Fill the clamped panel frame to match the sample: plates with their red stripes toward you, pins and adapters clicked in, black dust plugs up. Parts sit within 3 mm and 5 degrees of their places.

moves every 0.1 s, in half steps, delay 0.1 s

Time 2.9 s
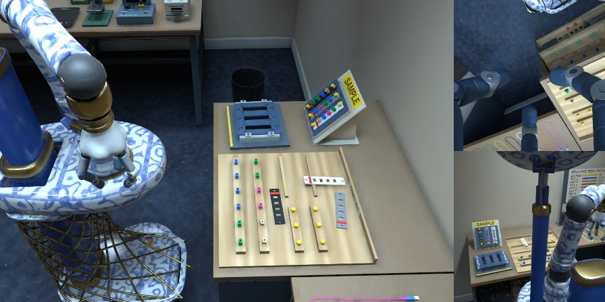C545 R441654381500600500586500551048t500468646i528516647m473516646e391588445

Rm499500500 B528455499
B525461499
B521467499
B517473499
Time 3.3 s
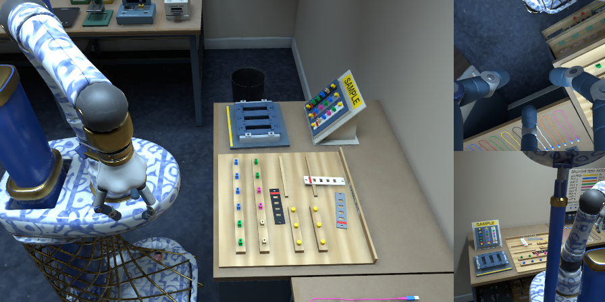C545 R452654364500600500586500551048t500468646i528516647m472516646e402588428

B512480500
B507488500
hold
hold
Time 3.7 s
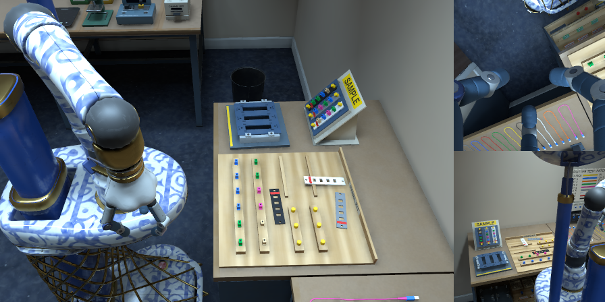C545 R456654358500600500586500551048t500468646i528516647m472516646e406588422

R501500503
R514508509
R529514519
R545522533
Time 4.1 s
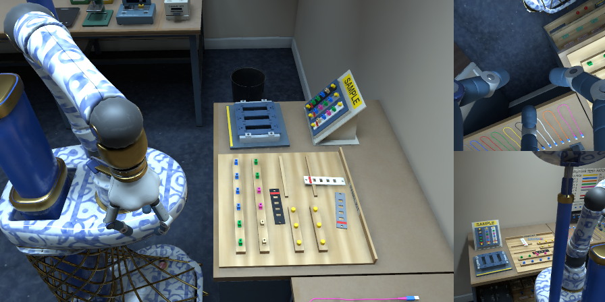C545 R458656359500600500586500551048t500468646i528516647m472516646e406588422

R559530542
R572536549499500502500
R580540554
R585542558502500501500
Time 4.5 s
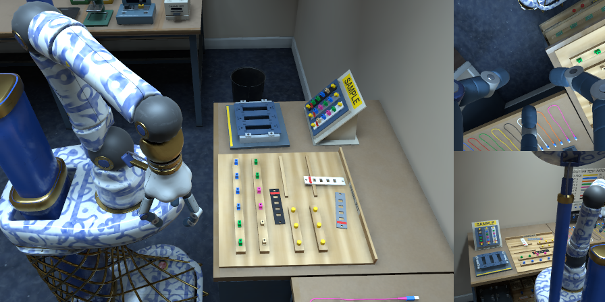C545 R471663369498600500586501551048t500468646i528516647m472516646e410587421

R584542557502500501500
R584544557
R583542559500498500500
R583542559
